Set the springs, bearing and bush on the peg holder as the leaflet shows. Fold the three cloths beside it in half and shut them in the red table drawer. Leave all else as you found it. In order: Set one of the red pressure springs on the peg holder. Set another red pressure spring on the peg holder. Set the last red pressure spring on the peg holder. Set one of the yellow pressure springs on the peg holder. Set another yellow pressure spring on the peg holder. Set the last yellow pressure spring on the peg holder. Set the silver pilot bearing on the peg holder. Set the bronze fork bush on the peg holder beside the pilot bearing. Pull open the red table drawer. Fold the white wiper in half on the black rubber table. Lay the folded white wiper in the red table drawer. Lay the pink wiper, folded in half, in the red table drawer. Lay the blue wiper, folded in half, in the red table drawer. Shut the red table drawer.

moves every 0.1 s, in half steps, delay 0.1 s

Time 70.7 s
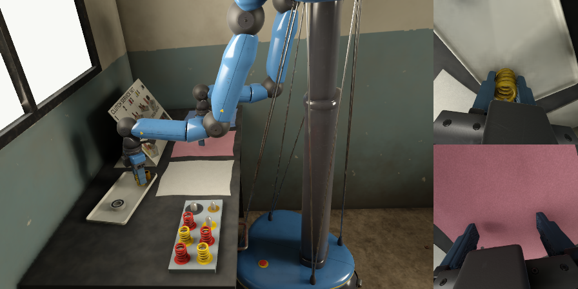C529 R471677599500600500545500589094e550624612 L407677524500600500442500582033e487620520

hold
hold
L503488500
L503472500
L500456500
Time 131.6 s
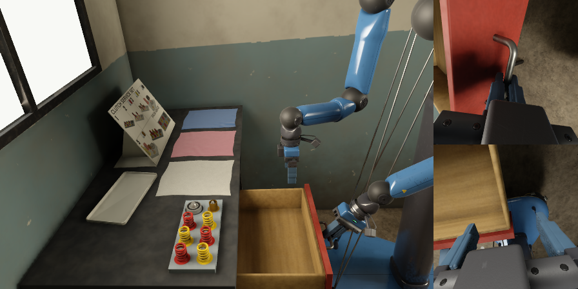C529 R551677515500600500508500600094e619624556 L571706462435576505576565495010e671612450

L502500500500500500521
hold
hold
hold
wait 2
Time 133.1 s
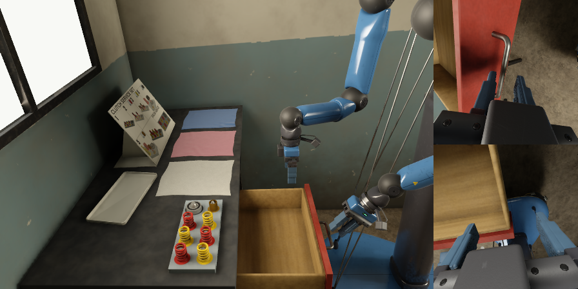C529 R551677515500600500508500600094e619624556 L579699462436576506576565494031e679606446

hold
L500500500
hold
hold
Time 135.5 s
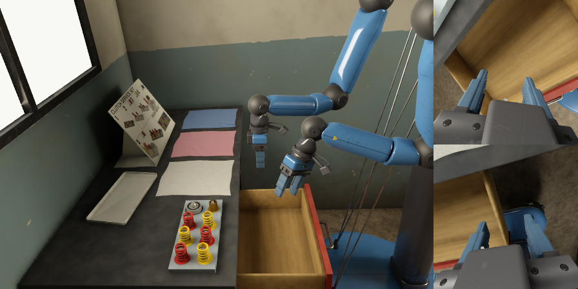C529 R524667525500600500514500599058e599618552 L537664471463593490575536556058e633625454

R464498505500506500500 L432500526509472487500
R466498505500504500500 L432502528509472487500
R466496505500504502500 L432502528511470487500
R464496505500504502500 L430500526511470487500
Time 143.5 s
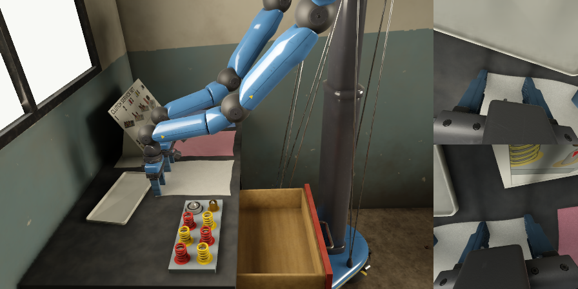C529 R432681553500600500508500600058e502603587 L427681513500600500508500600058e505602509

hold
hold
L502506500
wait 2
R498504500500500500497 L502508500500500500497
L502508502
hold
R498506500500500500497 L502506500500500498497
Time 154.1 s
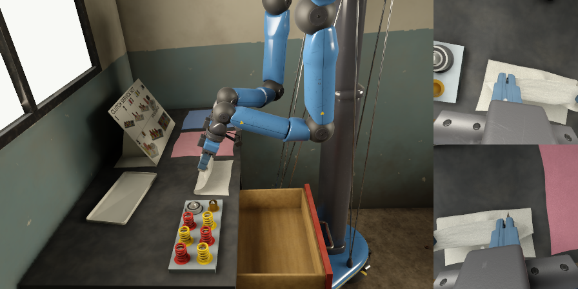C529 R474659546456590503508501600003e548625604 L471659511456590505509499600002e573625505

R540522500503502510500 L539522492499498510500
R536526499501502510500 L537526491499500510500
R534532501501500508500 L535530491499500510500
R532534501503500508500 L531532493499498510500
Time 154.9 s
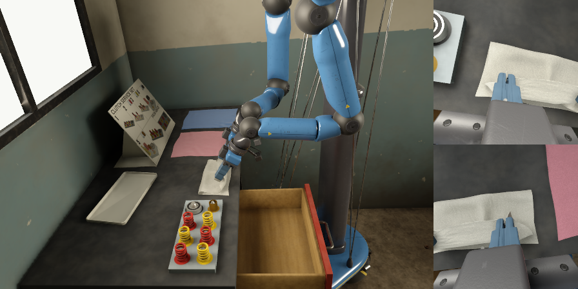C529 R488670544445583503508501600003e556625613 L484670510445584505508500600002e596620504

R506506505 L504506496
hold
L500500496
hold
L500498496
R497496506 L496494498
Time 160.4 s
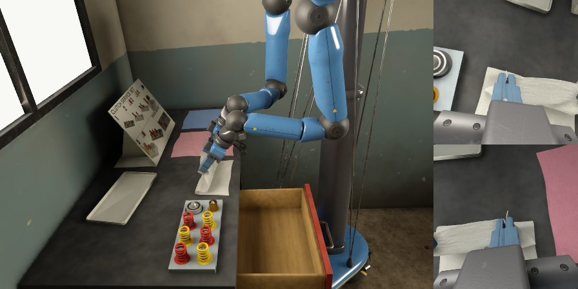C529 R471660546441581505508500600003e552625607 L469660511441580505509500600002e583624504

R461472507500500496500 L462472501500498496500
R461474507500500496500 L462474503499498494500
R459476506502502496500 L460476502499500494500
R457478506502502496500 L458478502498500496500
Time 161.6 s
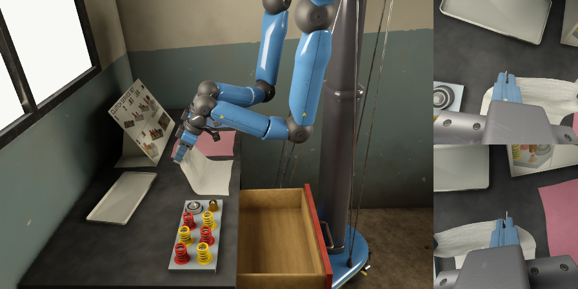C529 R451648547447585504508500600003e538622597 L449649513447585504509500600002e556625506

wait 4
R502500502
R504504502 L504504498
R508510501 L506510497
R512516501 L508516497
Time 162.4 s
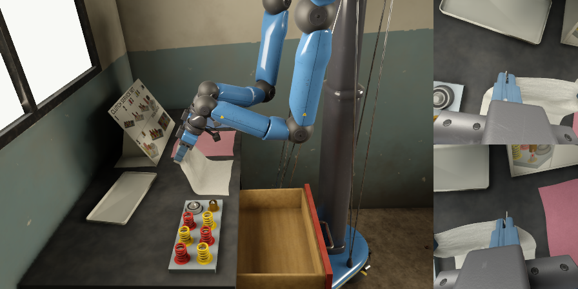C529 R451649547447585504508500600003e538622597 L449649513447585504509500600002e556625506

R514522501 L512520495
R518526500502502502500 L516526495500498502500
R522528500 L518530496
R524530500502500502500 L523528494500500502500
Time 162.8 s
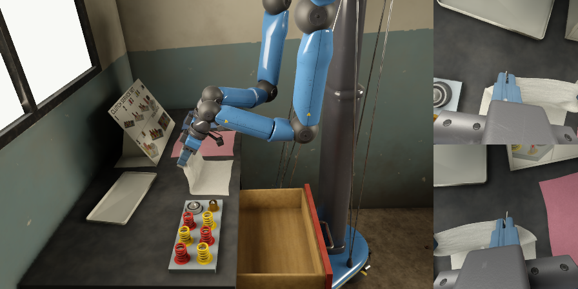C529 R454653547446584505509500600003e541623598 L452654513446584504508500600002e560625505

R526530500502500504500 L525528494500500504500
R528528499 L527526494
R528526499502500504500 L529524495500500504500
R528526501 L529524495500500504500
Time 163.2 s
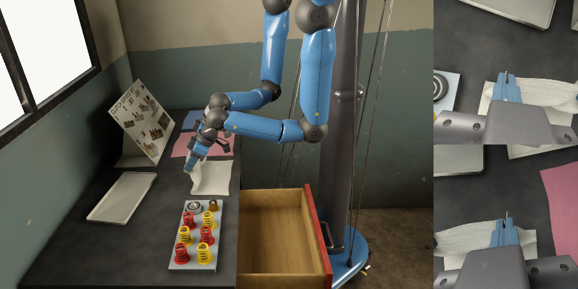C529 R460660546445583505508500600003e545624601 L457660512444583505508500600002e568625505

R530526499500500504500 L529524495498500504500
R530524499500500504500 L529522495498500504500
R532524501502500504500 L529522495500500504500
R532522499 L531520495
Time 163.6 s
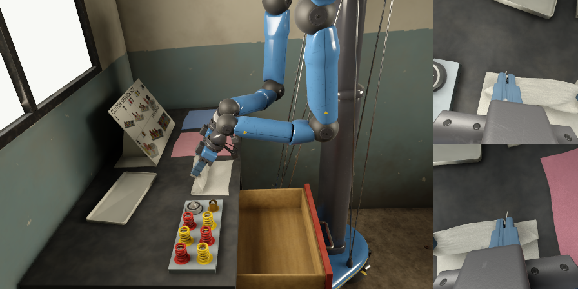C529 R466665546442581505508500600003e549625605 L463665512442581505509500600002e576625505

R532522499502500502500 L533520493500498502500
R532522499 L531520493
R534522499502500502500 L531520495500500502500
R534520499 L533518495500500504500
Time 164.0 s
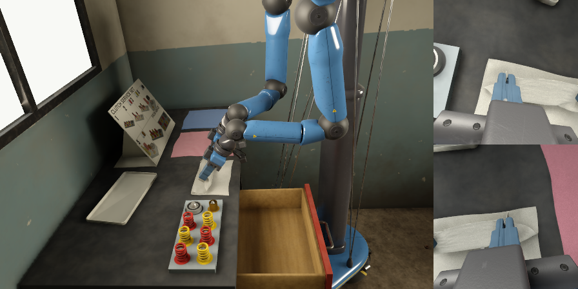C529 R473669545440580505508500600003e552625608 L470670511441580505508500600002e584623504

R532520499500502502500 L533518495
R528518501 L529516495
R524514500502500502500 L522512496498500502500
R518510502 L514508497
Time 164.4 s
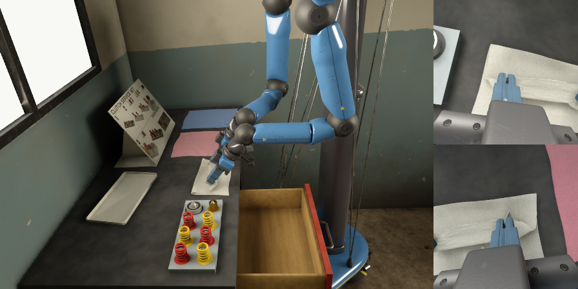C529 R479673544439579505509500600003e554625610 L476673510439579505508500600002e591622504

R512508501 L508506497
L504504496
hold
hold
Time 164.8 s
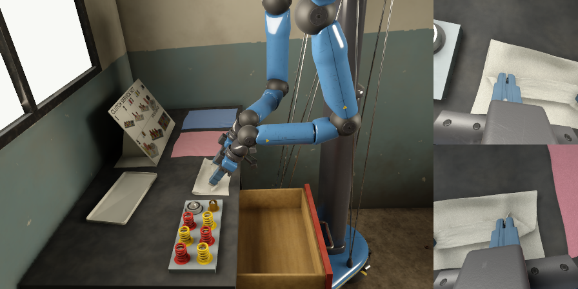C529 R481675544439579505508500600003e555625611 L478675510439579505508500600002e594621504

hold
L502500498
R504502502 L506500499
R506502501500500500500 L510500497
R508502501 L512500495
R508502501 L512502495
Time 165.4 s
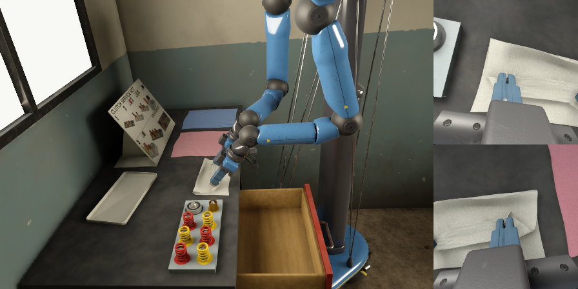C529 R481675544439579505508500600003e555625611 L479675510439579505508500600002e595620504

R506502501 L512502497
R506502501 L508500497
R504502502 L506500499
hold
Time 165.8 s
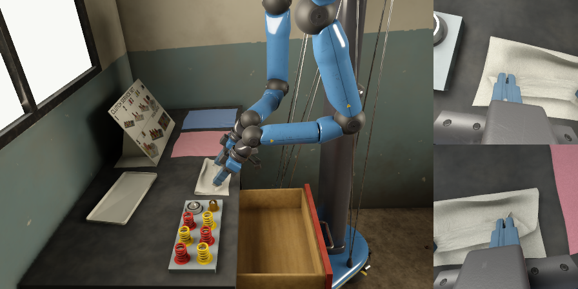C529 R483675543439579505508500600003e555625612 L482675509439579505508500600002e597620504

hold
L500500498
hold
R502500502500500500540 L500500498500500500540
R502500502500500500540 L500500498500500500540
R500500502502500500540 L500500498500500500540
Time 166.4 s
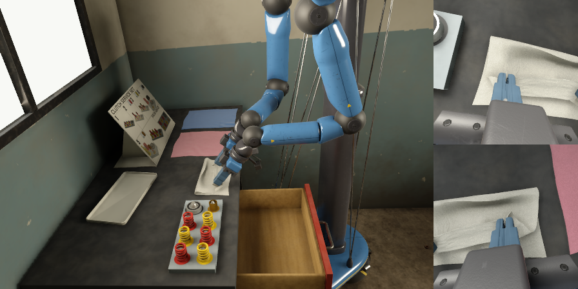C529 R483675543439579505508500600003e555625612 L482675509439579505508500600002e597619504

R500500502502502500540 L500500498500500500540
R500500502500502500540 L500500498500498500540
R502500500500500500540 L500500500500498500536
R502500500500500500540
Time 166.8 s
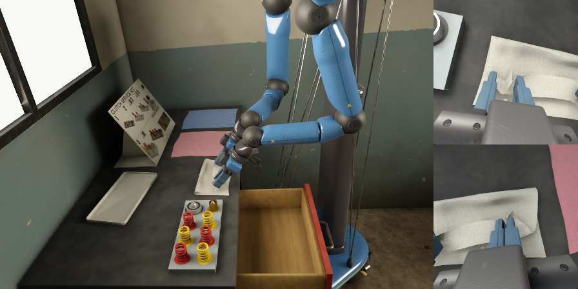C529 R483675544439579506509500600012e555625612 L482675509439579505508500600036e597619505

R500500500500500500532
hold
hold
hold
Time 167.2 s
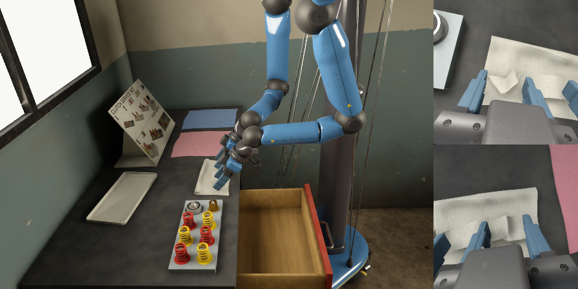C529 R483675544439579506509500600059e555625612 L482675509439579505508500600058e597619504

hold
R504496500500500498500 L504496500498500498500
R508492501500500496500 L506490499499500494500
R512486501499500492500 L508486499499500490500
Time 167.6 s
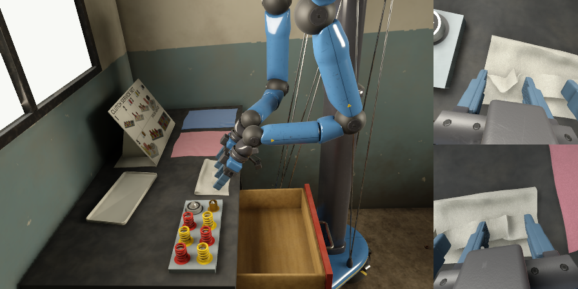C529 R483675544440580506509500600058e555625612 L482675509440580504508500600058e597619504

R516482501499500488500 L510482499499500488500
R518476504499500486500 L514476499499500486500
R518474504499500484500 L514472497499500484500
R516472505498500482500 L510472497499500484500
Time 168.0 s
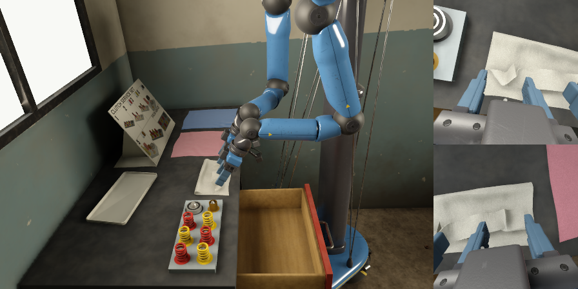C529 R487670544447585505509500600058e555625612 L485670509448585504508500600058e596620504

R512472505498500482500 L506472499500500482500
R505472507500500482500 L502472498498500482500
R501472508499500484500 L498470498498500482500
R495474508499500484500 L494474499500500482500
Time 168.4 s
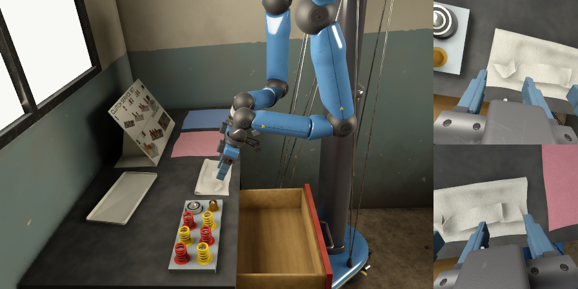C529 R489664546459591504508500600058e554625611 L486664508459591503508500600058e590622505

R491478507500500482500 L488478501500500482500
R483484507500500482500 L478486500497500484500
R475492508497500484500 L470494501497500484500
R469502507497502484500 L466502503500500482500
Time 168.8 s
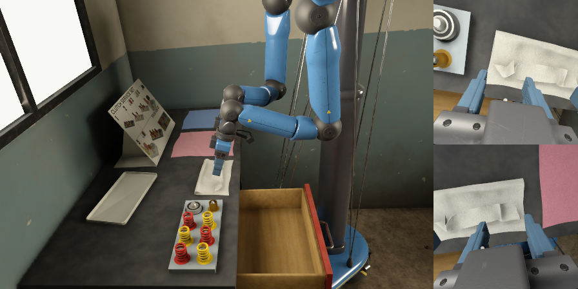C529 R486660547472596503508500600058e551625607 L483660508472596502508500600058e578624505

R463506505500502482500 L461508505500500482500
R461508505500500482500 L457510504497500484500
R461510505499500484500 L458508502497500484500
R461510505499500484500 L458508502500500482500
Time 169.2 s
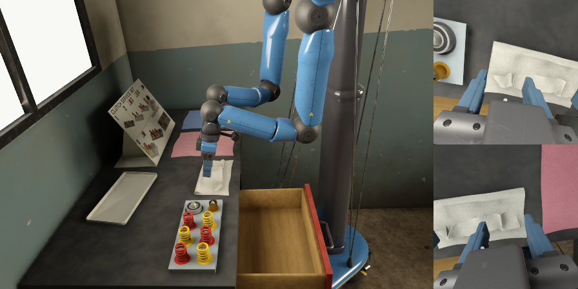C529 R478662548485599502509500600058e544624601 L474662509485599501508500600058e562625505

R463508505497500484500 L460508502499500484500
R467506505497500486500 L466506503499500486500
R474504504499500488500 L472504503499500488500
R482502502501500492500 L480502502499500492500
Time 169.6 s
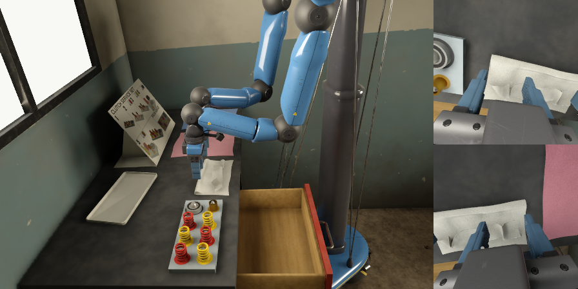C529 R470663549497600500509500600058e535622597 L466663510497600500508500600058e546623506

R490502501500500496500 L488502501
hold
L500500500500500500500
L502498500
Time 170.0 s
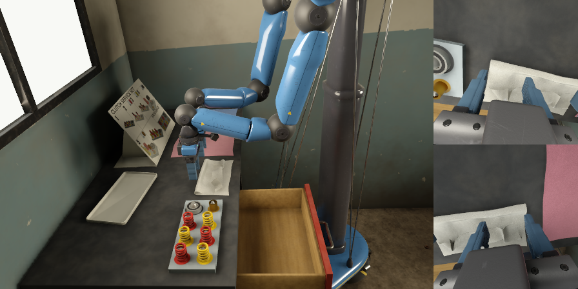C529 R468664550500600500509500600058e532620595 L463664510500600500508500600058e541622506

hold
R500500500500500500482 L500500500500500500482
R500502500 L502504500
R502506498 L504506500
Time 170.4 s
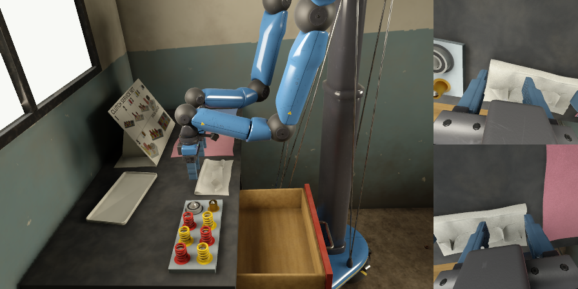C529 R469664550500600500509500600058e532621595 L463664510500600500508500600058e541622506

R504512498 L506510503
R506516497 L508514503
R507518495 L510518503
R507522495 L512520503
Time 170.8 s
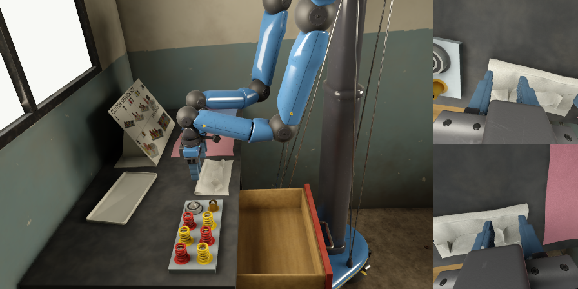C529 R469667549500600500509499600040e533621596 L465667510500600500508500600040e543623506

R507524495 L512522503
R507522495 L512522503
R507522495 L512522503
R506522497 L512522503
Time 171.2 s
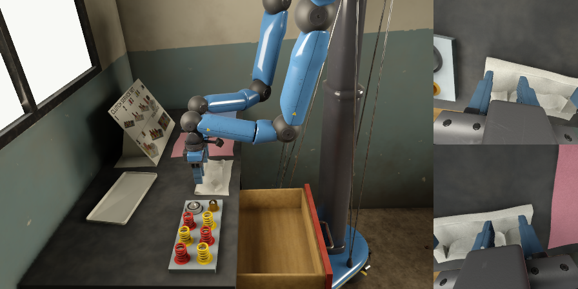C529 R471672548500600501509499600040e534621596 L467672511500600500508500600040e546623506

R506522497 L510522503
R508522499 L510522501
R510520499 L510522499
R512516499 L512520499
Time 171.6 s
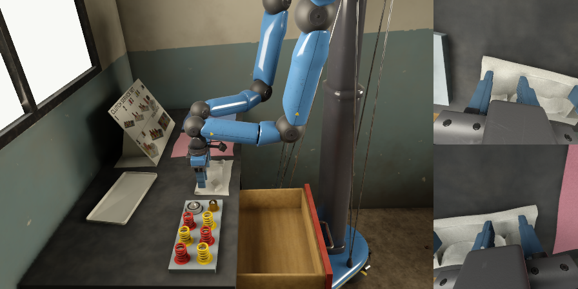C529 R472677547500600501509499600040e535621596 L470677511500600500508500600040e549624506

R518510500 L516512497
R524504498 L522504498
R526500498 L524500498
R526500498 L526498498
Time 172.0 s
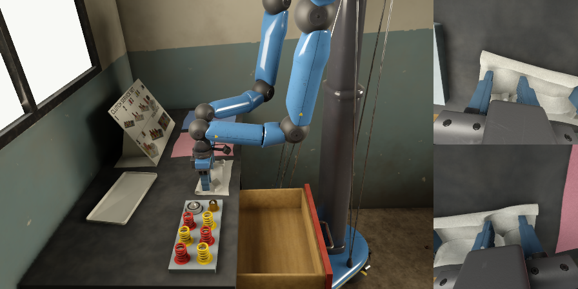C529 R477679547500600500508500600040e537622598 L473679511500600500508500600040e552624506

R524500498 L526500498
R524498498 L524500498
R526500498 L524500498
R524500498 L526500498
